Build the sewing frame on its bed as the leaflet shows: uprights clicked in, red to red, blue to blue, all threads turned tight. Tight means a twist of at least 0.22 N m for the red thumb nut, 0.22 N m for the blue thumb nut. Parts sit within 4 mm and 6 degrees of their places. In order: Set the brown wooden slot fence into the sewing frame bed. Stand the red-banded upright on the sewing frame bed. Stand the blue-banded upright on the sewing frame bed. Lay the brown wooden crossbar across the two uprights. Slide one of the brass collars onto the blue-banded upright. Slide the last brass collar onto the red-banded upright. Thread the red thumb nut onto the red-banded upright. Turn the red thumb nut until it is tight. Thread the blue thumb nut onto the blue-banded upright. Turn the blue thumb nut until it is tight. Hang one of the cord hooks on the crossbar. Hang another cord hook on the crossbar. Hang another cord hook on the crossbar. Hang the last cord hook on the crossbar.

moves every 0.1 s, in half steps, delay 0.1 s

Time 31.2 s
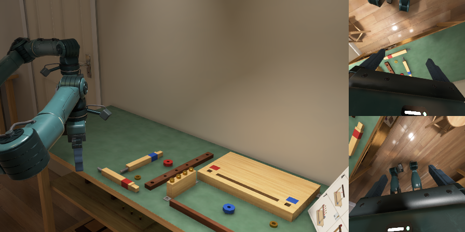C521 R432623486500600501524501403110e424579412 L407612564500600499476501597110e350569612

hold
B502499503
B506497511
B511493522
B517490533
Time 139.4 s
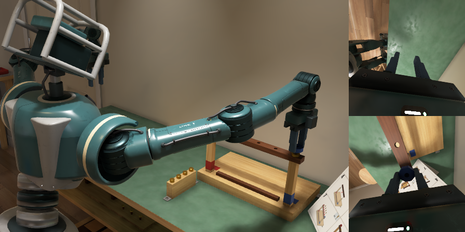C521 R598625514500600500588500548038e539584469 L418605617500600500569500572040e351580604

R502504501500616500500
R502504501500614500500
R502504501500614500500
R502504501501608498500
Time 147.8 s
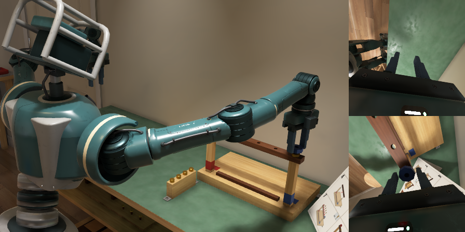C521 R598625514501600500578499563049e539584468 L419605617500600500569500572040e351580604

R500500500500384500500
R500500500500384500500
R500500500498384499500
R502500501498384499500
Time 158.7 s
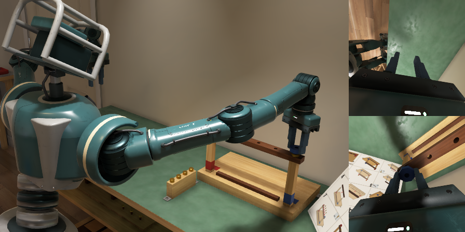C521 R598626514500600499464501593038e539585469 L419605617500600500569500572040e351581604

R502500501502618497500
R502500501501618498500
R502500501501616498500
R502500501501614498500
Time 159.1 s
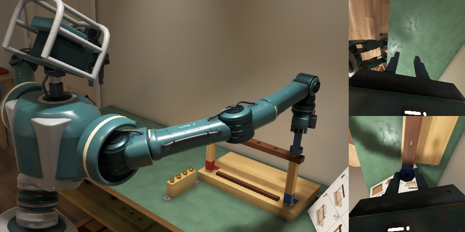C521 R597626514500600500547500588038e539585469 L419605617500600500569500572040e351581604

R502500501501614498500
R502500501501616498500e499492494
R502500501501616498500
R502500501501616498500
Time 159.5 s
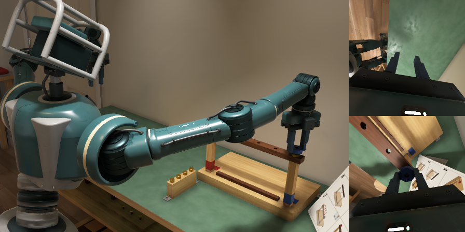C521 R598626514501600500597499524038e539584468 L419605617500600500569500572040e351581604

R502500501501618498500
R500500500501608498500
R500500500500568497500
R502500501498526499500
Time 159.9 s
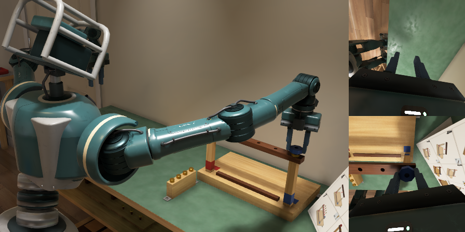C521 R598626514501600500586500448038e539584468 L419605617500600500569500572040e351580604

hold
hold
R500500500500498497511
R500500500500490497500
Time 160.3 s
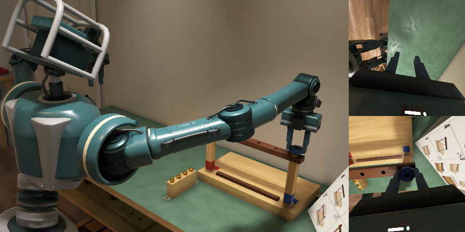C521 R598626514501600500583499444038e539584468 L419605617500600500569500572040e351580604

R500500500498452499500
R501500498499410502500
R501500498500386500500
R500500500498384499500
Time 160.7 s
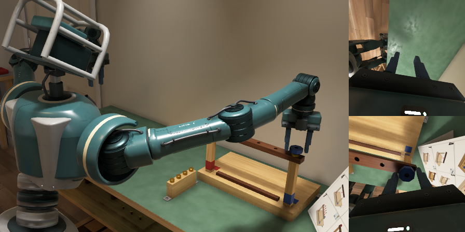C521 R598626514501600500599499485049e539584468 L419605617500600500569500572040e351580604

R500500500498382499500
R499500502498380499500
R500500500500384500500
R501500498500382500500
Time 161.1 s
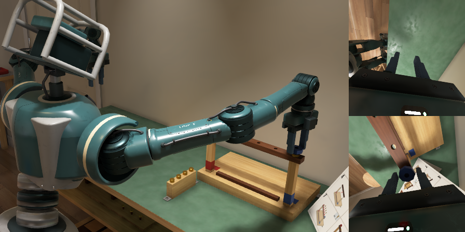C521 R598626514501600500568499573049e539585468 L419605617500600500569500572040e351580604

R501500498500384500500
R500500500498382499500
R500500500498384499500
R500500500498382499500
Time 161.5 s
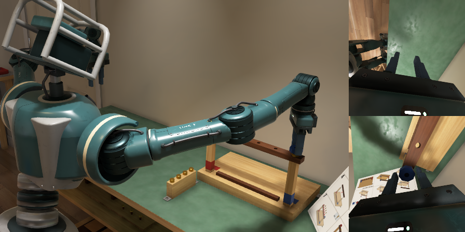C521 R598626514502600500490500599049e539585468 L419605617500600500569500572040e351580604

R500500500500384500500
R500500500499384502500
R500500500497384500500
R500500500498382499500e500492500
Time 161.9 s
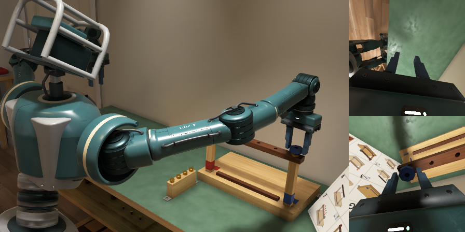C521 R598626514501600500425501566049e539585468 L419605617500600500569500572040e351580604

R500500500500382500500
R500498500500384500500
R502500501500384500500
R500500500500382500500
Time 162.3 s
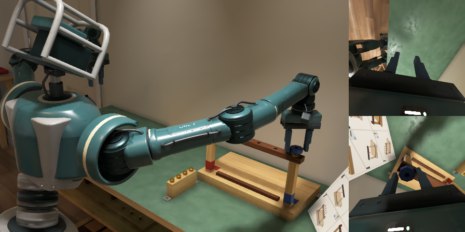C521 R598626514502600500403502476049e539585468 L419605617500600500569500572040e351580604

R500500500500384500500
R500500500498392499500
R500502500498428499500
hold
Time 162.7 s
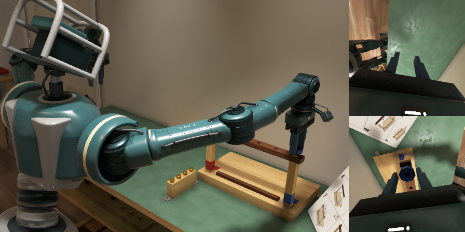C521 R598626514502600500443501418049e539585467 L419605617500600500569500572040e351580604

R500500500499496502500
hold
hold
hold
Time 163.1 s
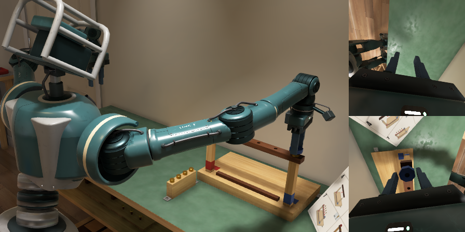C521 R598626514501600500444500417049e539585468 L419605617500600500569500572040e351580604

hold
R500500500500502500460
R500500500500510500460
R500500500501546498460
R500500500501584498461
R502500501503606500500
